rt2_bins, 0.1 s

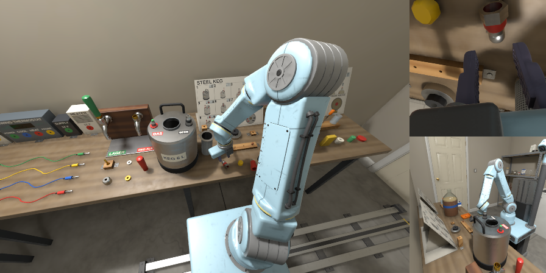R 396 -14 63, -4 -20 -98, -23 96 -19, 33. Camera 18 169 633, 67 -13 -73, -19 -98 0

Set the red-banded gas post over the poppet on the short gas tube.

0 128 128 128 128 128 129 137
